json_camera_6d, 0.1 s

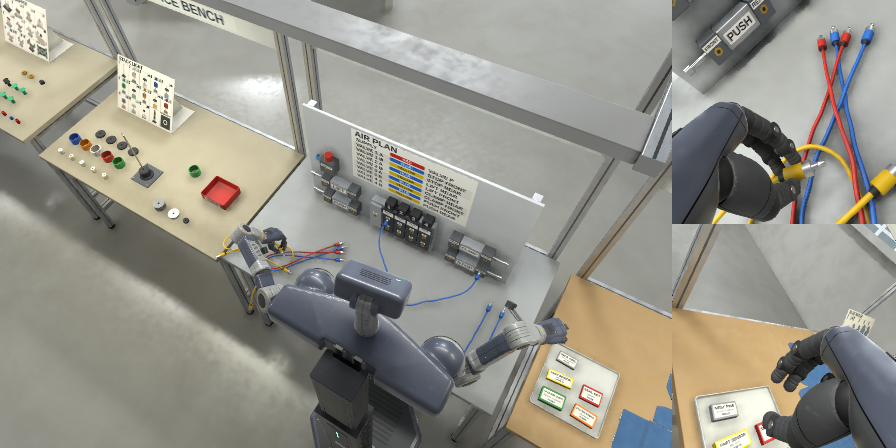R 692 354 1629, 31 43 85, 90 -42 -12, 27, tips 15 26 125, 24 68 126, 6 68 125, -10 40 66, -22 39 60. L -240 106 2145, 15 60 79, -76 58 -29, 8, tips 14 -36 124, 25 -59 126, 5 -58 125, -10 -43 56, -22 -42 50. Base. Camera 2748, -6 -54 -84
{"right": {"position": [0.692, 0.354, 1.629], "rotation": [-0.300, -0.802, 0.517, 0.900, -0.417, -0.124], "gripper": 0.027, "thumb": [0.015, 0.026, 0.125], "index": [0.024, 0.068, 0.126], "middle": [0.006, 0.068, 0.125], "ring": [-0.010, 0.040, 0.066], "little": [-0.022, 0.039, 0.060]}, "left": {"position": [-0.240, 0.106, 2.145], "rotation": [0.634, 0.552, -0.542, -0.758, 0.582, -0.294], "gripper": 0.008, "thumb": [0.014, -0.036, 0.124], "index": [0.025, -0.059, 0.126], "middle": [0.005, -0.058, 0.125], "ring": [-0.010, -0.043, 0.056], "little": [-0.022, -0.042, 0.050]}, "base": [0.000, 0.000, 0.000]}

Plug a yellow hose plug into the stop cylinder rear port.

{"right": {"position": [0.692, 0.354, 1.629], "rotation": [-0.300, -0.802, 0.517, 0.900, -0.417, -0.124], "gripper": 0.027, "thumb": [0.015, 0.026, 0.125], "index": [0.024, 0.068, 0.126], "middle": [0.006, 0.068, 0.126], "ring": [-0.010, 0.040, 0.065], "little": [-0.021, 0.040, 0.059]}, "left": {"position": [-0.240, 0.106, 2.144], "rotation": [0.634, 0.552, -0.541, -0.758, 0.582, -0.294], "gripper": 0.000, "thumb": [0.018, -0.060, 0.114], "index": [0.022, -0.045, 0.120], "middle": [0.005, -0.047, 0.119], "ring": [-0.010, -0.043, 0.056], "little": [-0.021, -0.042, 0.050]}, "base": [0.000, 0.000, 0.000]}
